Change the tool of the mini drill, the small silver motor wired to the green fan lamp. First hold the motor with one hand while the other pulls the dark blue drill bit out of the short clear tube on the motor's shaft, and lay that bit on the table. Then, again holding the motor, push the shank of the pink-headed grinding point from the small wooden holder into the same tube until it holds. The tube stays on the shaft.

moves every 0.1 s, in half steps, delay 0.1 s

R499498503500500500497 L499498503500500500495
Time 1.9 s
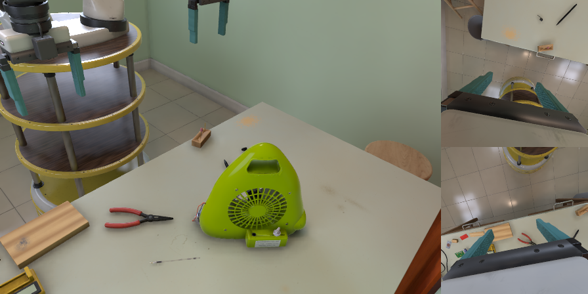C538 R415591399500600500569500572110e366488464 L493587500500600500431500428110e436478555

R506502499497494499500 L499504492499496503500
R518508496496486500491 L501512473494488507488
R529516492493476499500 L502522455491480510500
R537520490491470500494 L503528442490474513488
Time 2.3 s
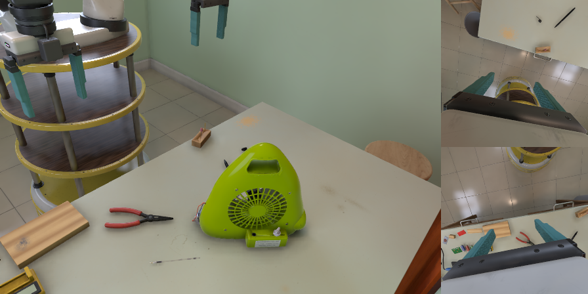C538 R418593398500600498563502577101e367489464 L493589496496600497436496423098e438479553

R541522489490466498500 L501532434489472514500
R545522489490466498495 L503532433487470515492
R545520487488466499500 L503530433487470515500
R545520489488466499494 L503530433487470515493
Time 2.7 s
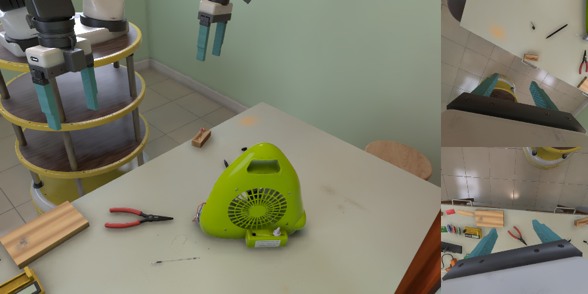C538 R428598395503600491542507591091e371492461 L494596481487598488455483412082e446486545

R543522490490466498500 L503532433487472515500
R543522488490466498495 L503532433487472515492
R543522488488466499500 L503530433487470515500
R543522490488464499495 L505528432487470515492
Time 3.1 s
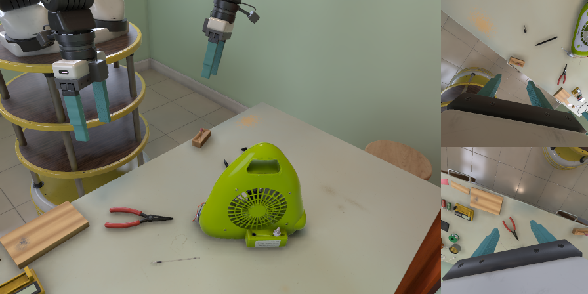C538 R438603392507599485516514598080e375496459 L495604466480595475478471407067e453495538

R543522490490466498500 L505530432488472516500
R543520488489466496494 L505530432488472516492
R545520489488466497500 L505530432487470515500
R543522490488466499495 L506528434487470515493
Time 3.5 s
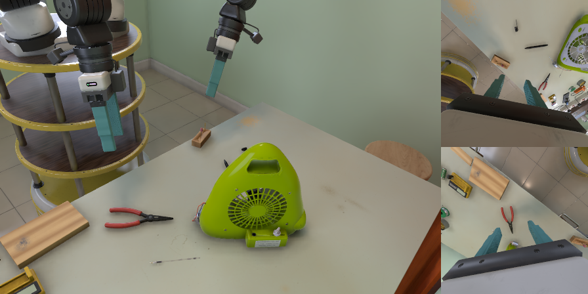C538 R448608389513597479490522597069e379501456 L497611450475589462504462408051e459505532

R546522491490466498500 L506528434487470515500
R543522490490466498495 L505530432487470515492
R543520490488464499500 L507530431487470515500
R545520489488466499494 L508528433487470515492
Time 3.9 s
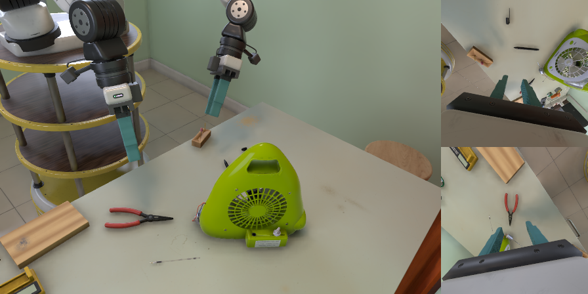C538 R458614387520595476465529589059e382507452 L498618435476582448529455415036e464514527

R546522491490466498500 L508528433489470514500
R544520491490466498495 L508528433489470514492
R543520490490466498500 L505528432487472515500
R544520491489466496495 L508528433487470515493
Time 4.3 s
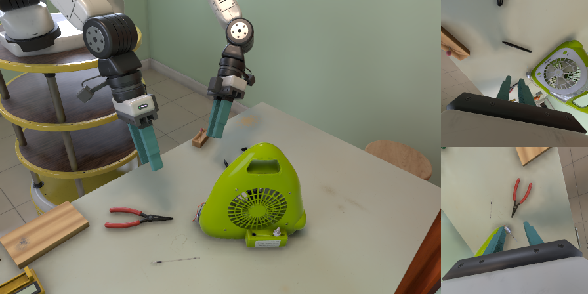C538 R468619384527593476443536574048e385515448 L500624419480575437553454429020e467525522

R544522491488466497500 L508528433487470515500
R544522491488466499497 L508528433486470513496
R538518492491470500500 L508524444488474512500
R528512494493476499500 L506518458491480508500
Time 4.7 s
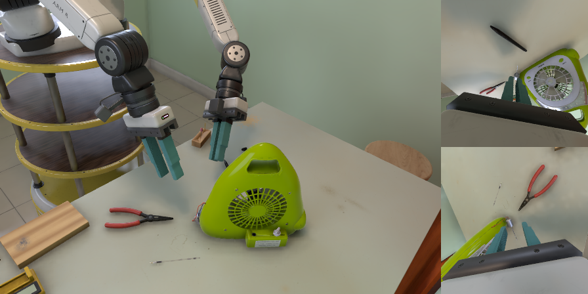C538 R479624382535591477427542554040e387524444 L502631404487566426572455447008e468537517

R517506499495486498500 L502508475495488504500
L499502492
R501498502
hold
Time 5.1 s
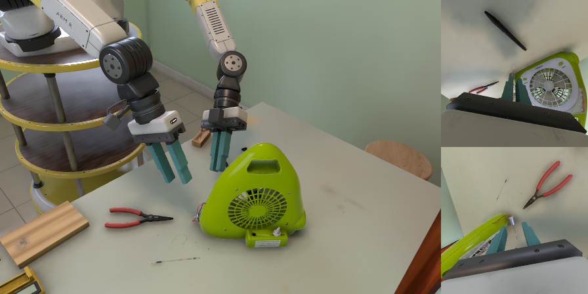C538 R482625381537590477423544546040e388529442 L503633400490564424577456454008e468543515

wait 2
R497498503
R497496503 L498496505
R497496503
L499496503498500501500
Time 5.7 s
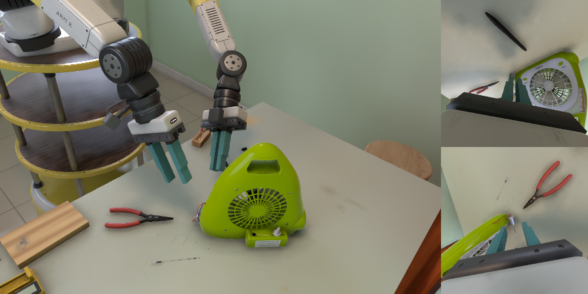C538 R482625381537590477423544546040e388529442 L503633400491564424577456454008e468543515

hold
hold
L493508490501500502500
L492520477504498505500
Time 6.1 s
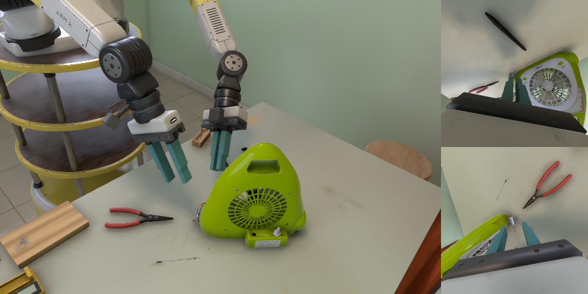C538 R482625381537590477423544546040e388529442 L503633400490563423577456454008e468543515

L490530467505496507500
L489534459504494509500
L489536459504494509500
L491532465503496507500
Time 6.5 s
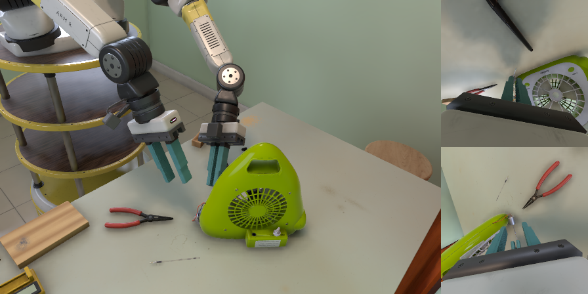C538 R482625381537590477423544546040e388529442 L501640392489565425581462454008e463554507

L495524478502498504500
L497518488
L498510496
L497508499
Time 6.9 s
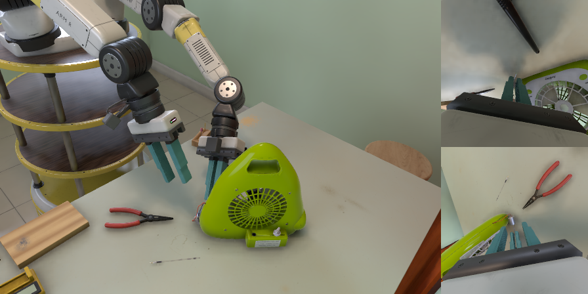C538 R482625381537590477423544546040e388529442 L501646386487567427582466455008e458569502

hold
hold
hold
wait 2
L497496508
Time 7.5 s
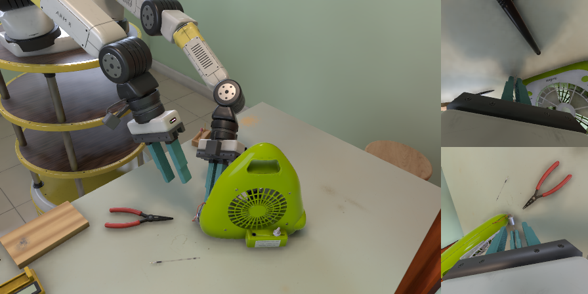C538 R482625381537590477423544546040e388529442 L501647385488566426583466455008e457573502

hold
L497496508
hold
hold
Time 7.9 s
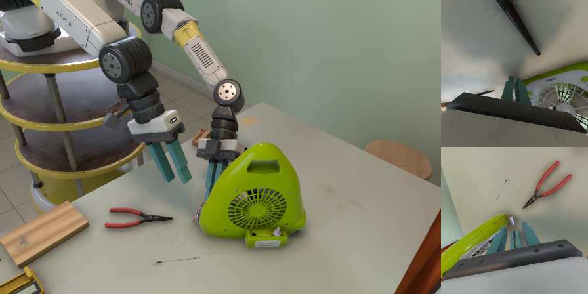C538 R482625381537590477423544546040e388529442 L501647386488566426583466455008e458572502

L496496506
L496496506500500500492
hold
hold
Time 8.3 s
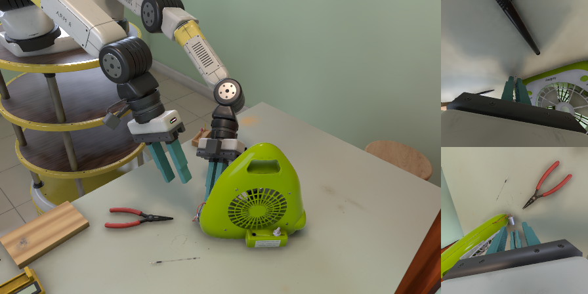C538 R482625381537590477423544546040e388529442 L501647386488566426583466455008e458571502

hold
hold
hold
hold
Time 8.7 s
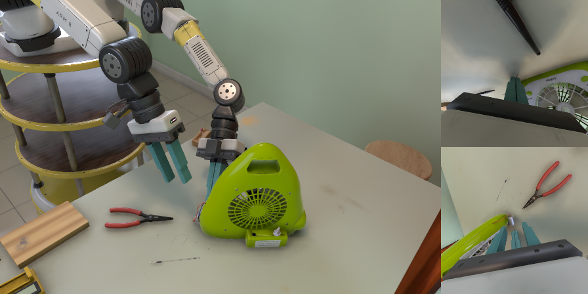C538 R482625381537590477423544546040e388529442 L501647386488567426583466455001e458571502

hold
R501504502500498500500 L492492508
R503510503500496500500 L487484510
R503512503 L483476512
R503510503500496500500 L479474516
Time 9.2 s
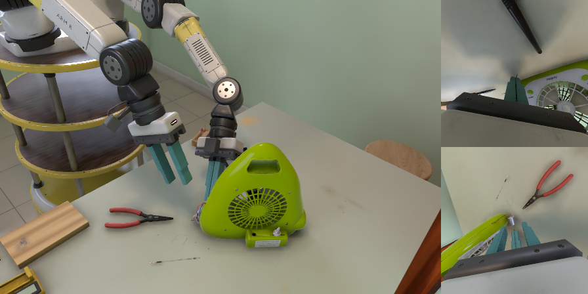C538 R482626381537590478422544546040e388530442 L500646386488566426583466455001e459567502

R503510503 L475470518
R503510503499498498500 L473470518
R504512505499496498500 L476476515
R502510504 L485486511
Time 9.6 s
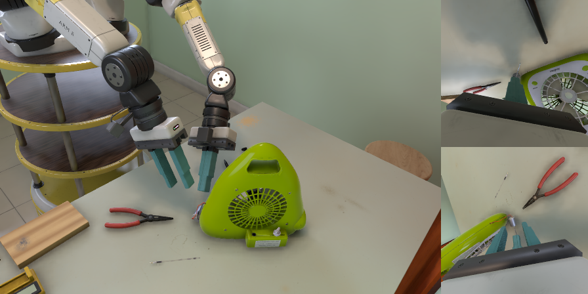C538 R483629381538590479421544544040e389533441 L495640389488566426583465455000e460552505

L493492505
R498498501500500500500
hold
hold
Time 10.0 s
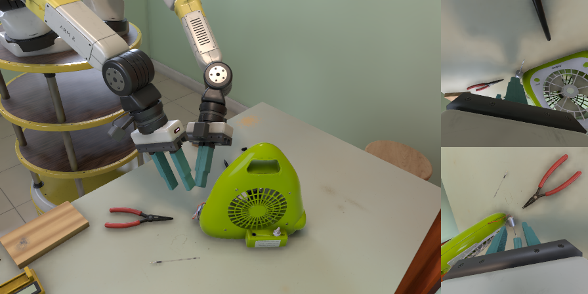C538 R484631381539590479421544542040e389534441 L493638390488566426583466455000e460548506

L503502503501498502510
L512508501502496505500
L516512502503494507500
L518516501504494509500
